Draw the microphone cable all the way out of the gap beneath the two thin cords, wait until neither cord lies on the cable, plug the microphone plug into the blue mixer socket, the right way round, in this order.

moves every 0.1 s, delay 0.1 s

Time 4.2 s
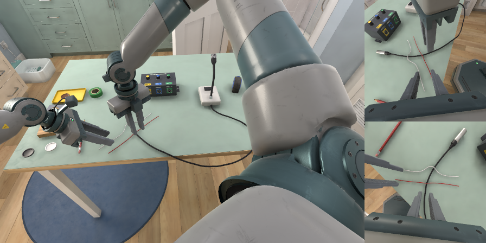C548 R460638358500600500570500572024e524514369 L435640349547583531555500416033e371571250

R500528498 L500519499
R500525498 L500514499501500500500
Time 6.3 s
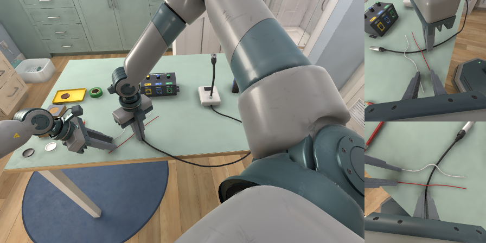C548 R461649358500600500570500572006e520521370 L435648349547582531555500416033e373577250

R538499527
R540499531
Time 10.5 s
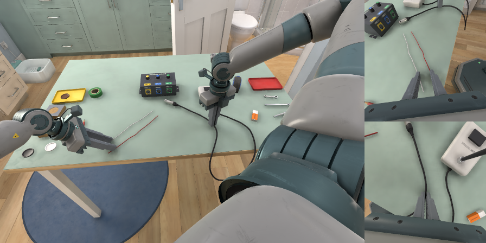C548 R533647374500600500586500551016e601530355 L434647349547582531555500416033e372577250

hold
R500495499
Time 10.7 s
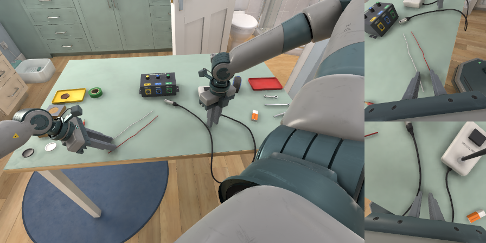C548 R533647374500600500586500551021e601530355 L434647349547582531555500416033e372577250

R500488499
R495478503500499500510
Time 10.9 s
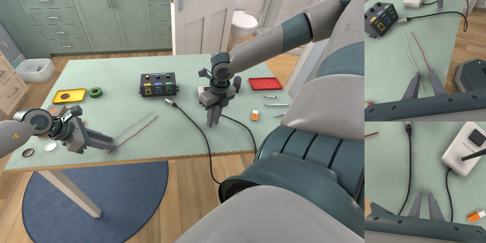C548 R533646374500600500586500551021e601530355 L434647349547582531555500416033e372577250

R486468510501495501500
R474470519503491502500
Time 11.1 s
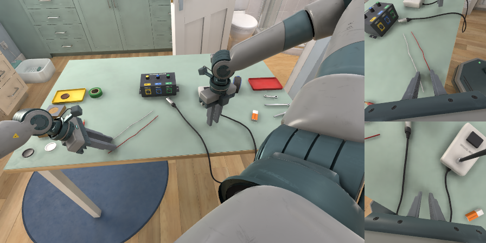C548 R533644374500600500586500551031e601528355 L434647349547582531555500416033e372577250

R465481527504486503500 L500500499
R458494533504484504509
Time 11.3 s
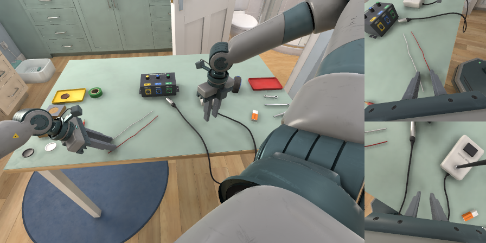C548 R529638377499600502584500555031e599525355 L434647349547582531555500416033e372577250

R452501537504482505500
R447502539505481506500
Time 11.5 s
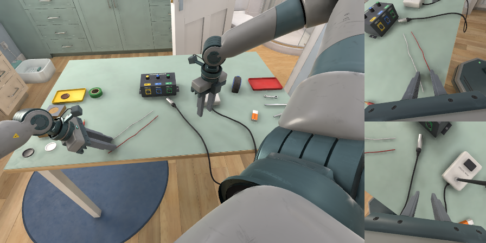C548 R523636383497600503578500562040e594524358 L434648350547582531555500416033e372577250

R445501540506480507500
R447500539506480507500
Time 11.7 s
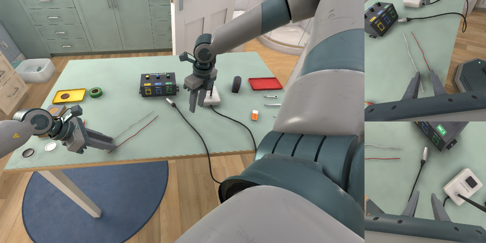C548 R514637389494600505571501570040e585522362 L434648349547582531555500416033e372577250

R453499536505482506500
R461499530505485505500
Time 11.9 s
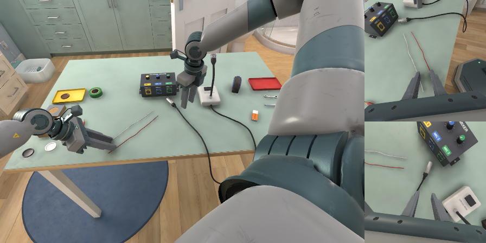C548 R505637396489599507562501578040e578522366 L435648349547582531555500416033e372577250

R472498521504490504500
R482498513503494503500
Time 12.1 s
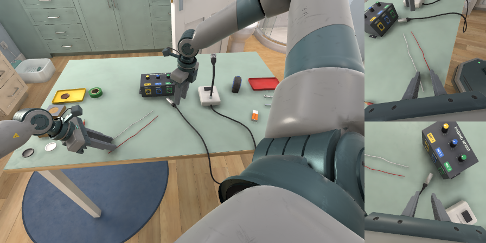C548 R498637402486599508554501584040e572522368 L435648349547582531555500416033e372577250

R491498506
R496498502501498501500
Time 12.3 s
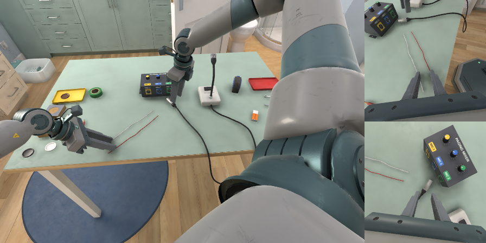C548 R494637405484598509550500586040e569523369 L435647349547582531555500416033e372577250

R498498500
hold
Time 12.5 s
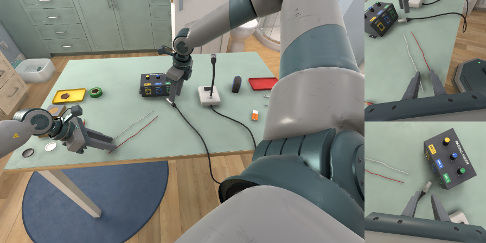C548 R493637406483598509549500587040e568523369 L435647349547582531555500416033e372577250

hold
R499501500500505500494 L500494499
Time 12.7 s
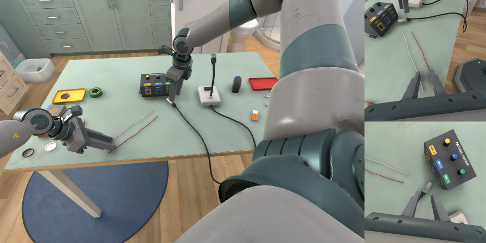C548 R493637406483598509549500587040e568523369 L435647349547582531555500416033e372577250

R498503500500510500500 L500487499
R496505501500516500500 L501472499499499499500
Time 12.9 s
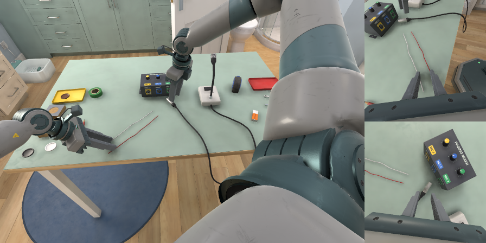C548 R493638406483598510551500586033e568523369 L435647349547583531555500416033e372577250

R496507500500520500500 L502461500498499497507
R495508500501522500500 L506456502495498492500
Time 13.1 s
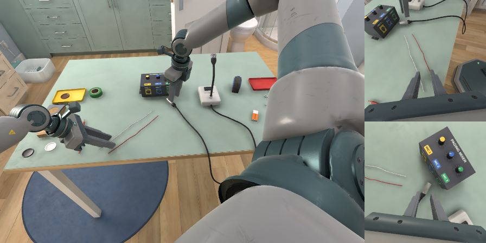C548 R492639406484598511559500581034e566522369 L435642349548582531555499417034e372575250

R495509501501523500500 L509460503493497488500
R495510501500522500500 L511468505491496485500
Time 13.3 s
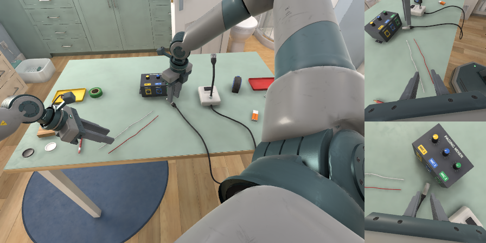C548 R491640407486598514569500572034e563521370 L436635350551581529556494417040e371572250

R496513501500520500500 L511475505490496484500
R497516500500513500500 L511479506490495483500
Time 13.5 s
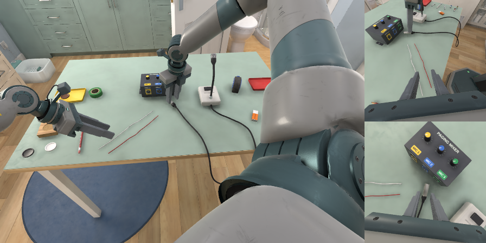C548 R490642407488598515578500562034e559521370 L437630351557578526557485419040e372571252

R499519499500507500497 L512480505490495483500
R500513498 L511480506490495484500
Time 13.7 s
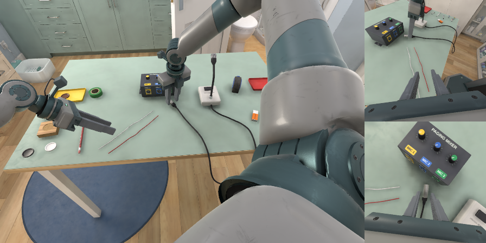C548 R490645407489598516583500556034e556521371 L439626352564573523557474422040e374572254

R500507498500500500494 L511479506490496484500
L511480506490496484500
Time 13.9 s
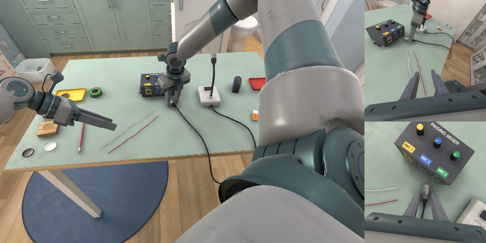C548 R490648407489598516584500555034e554522372 L441623353570568520556464426040e376574255

R500499499501500500467 L510480505490495483500
L510480505490495484500
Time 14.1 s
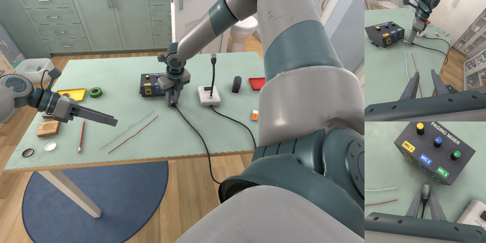C548 R490648407489598516583500555018e554523372 L443620354576562518554454430040e378575257

L510479506490495484500
L511479506490495484500
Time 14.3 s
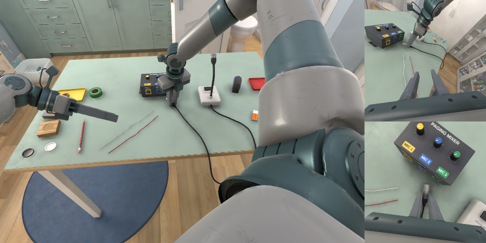C548 R490648407489598517584500555018e554523372 L445616356582554516551443436040e381577260

R500497498 L511479507490495483500
R499490495499499502500 L509479507490495483500
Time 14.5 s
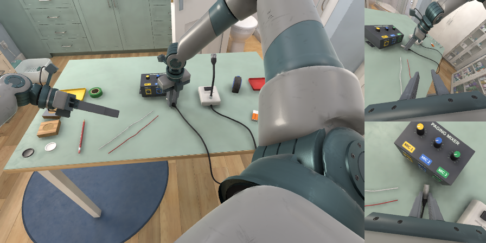C548 R490648407489598517584500555018e553522372 L447612357587547516547434441040e383579261

R498481490498497504500 L509478507490495483500
R496465482496495508500 L509479506490495484500
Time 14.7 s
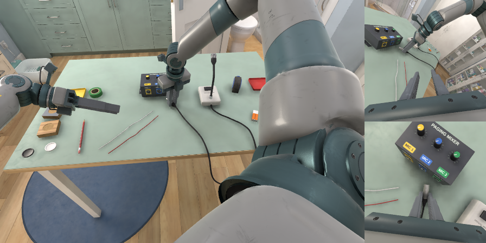C548 R490647407488598516583501555018e554522371 L448610358590541515542428445040e384579262

R493452472494493511500 L511480506490495484500
R490444462492492514500 L513482506490495484500
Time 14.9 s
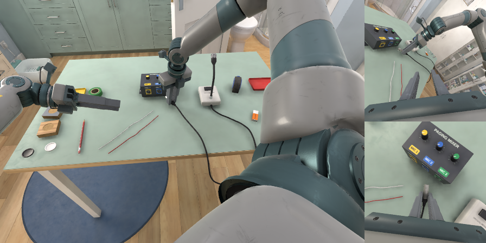C548 R489641404483598514581506558018e559521370 L450606360593533516537421451040e386581263

R488443454491491516500 L514485506490495484500
R487447449490489517500 L516488505490495484500
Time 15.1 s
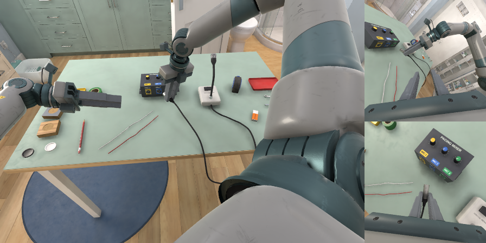C548 R487632398474596508578515561018e569520368 L452603361595526517531415457040e388583264

R487450445489489518500 L517491504490495484500
R487452443489488519500 L518493504490495483500
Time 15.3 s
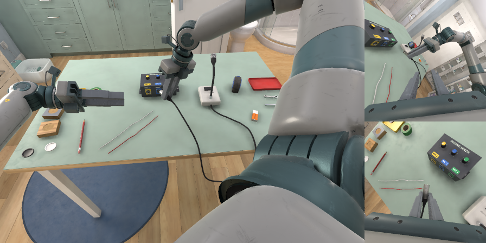C548 R485623389465593501572526565018e579521365 L454602362597518518523410463040e390585265

R487453442489489519500 L518494504490495484500
R488456446490489518500 L516495503492496486500
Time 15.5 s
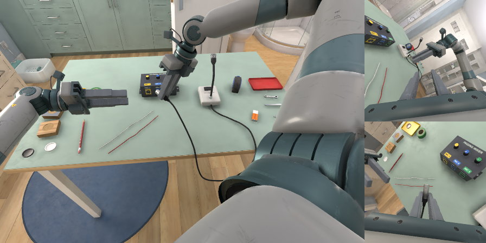C548 R482615380455589493564538567018e588525362 L457601363598509520515406469040e391589264

R490461453491490516500 L514495503493497489500
R492470464493493512500 L509496501495498491500
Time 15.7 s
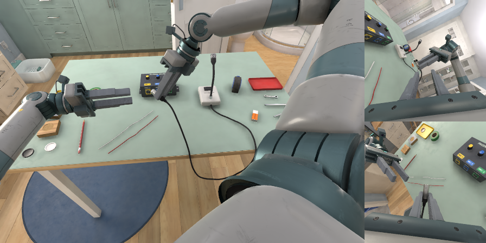C548 R480608371446583486555548568018e595530359 L460600364598503522508404475040e393592264

R495479475495495508500 L506497501497498494500
R497488486
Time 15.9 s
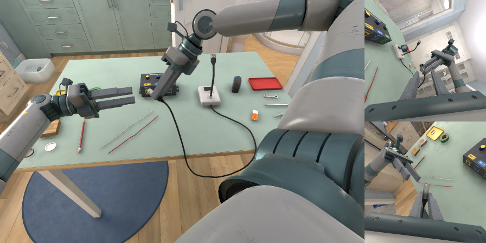C548 R479603365441578480549554569018e599534357 L461599365597499523504403478040e394594264

hold
hold
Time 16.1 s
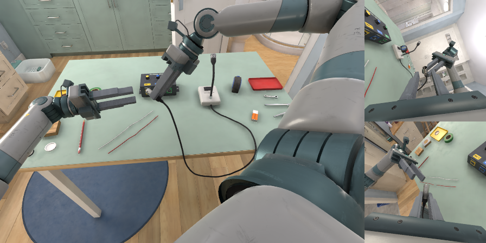C548 R478601363440577478547556569018e600535357 L462600365597497524502402479040e395596263

R500499498 L501499498500500500500
hold
L502499498500500500496
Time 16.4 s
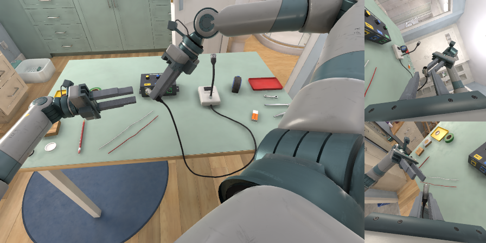C548 R478601363440577478546556569018e600535357 L462599365597497524502402479040e395596263

L508498500
L516498501500500499500e506498506
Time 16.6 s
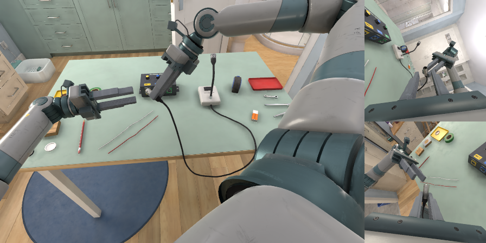C548 R478601363440577478546556569018e600535357 L462600365597497524502402479035e395596263

L525498504499500499500e511499509
L528498505
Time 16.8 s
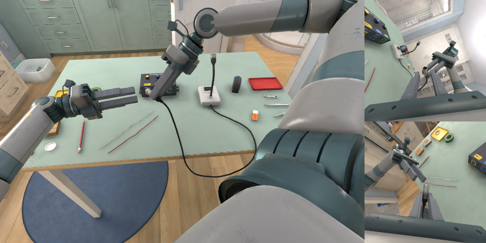C548 R478601363440577478546556569018e600535357 L464599365597497524502402479036e395596264

L526498505
L521498503500500500497
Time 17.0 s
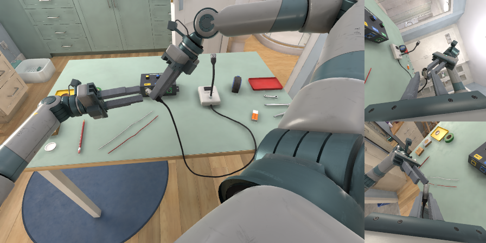C548 R478601363440577478546556569018e600535357 L470599367597496524501402480036e398596266

L512498501500500500497
hold
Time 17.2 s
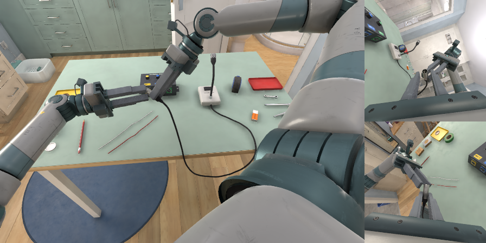C548 R478601363440577478546556569018e600535357 L473599367597496524501402480033e399596266

hold
hold
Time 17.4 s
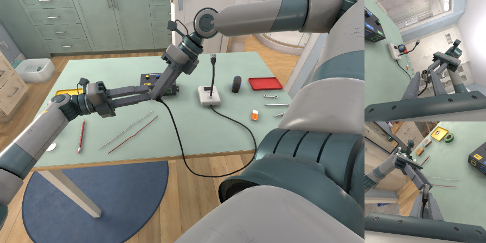C548 R478601363440577478546556569018e600535357 L474599368597496524501402480033e399596267

hold
L500498498500500500494
hold
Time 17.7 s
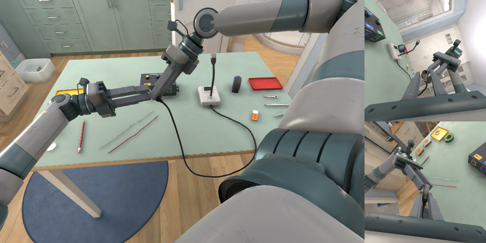C548 R478601363440577478546556569018e600535357 L474599368597496524501402480033e399596267

L500499498501500500473
hold
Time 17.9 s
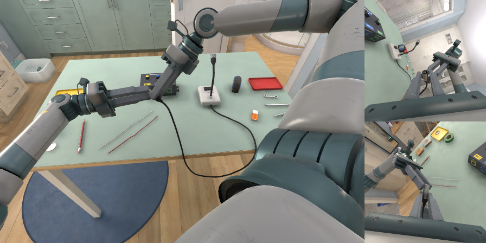C548 R478601363440577478546556569018e600535357 L474599368597496524501402480027e399596267

hold
L500498498500500500500
